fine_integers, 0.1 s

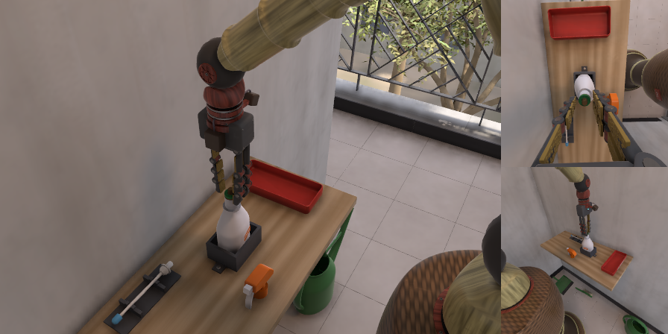R 512 -193 1053, 0 -1 -100, -94 34 0, 34. Base. Camera 316 489 1715, 17 -74 -65, -98 -20 -2
51176,-19276,105340,18054,-25661,107,3445,0,0,0

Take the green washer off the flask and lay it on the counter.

51148,-19266,105366,18058,-25665,126,2211,-14,-7,-3
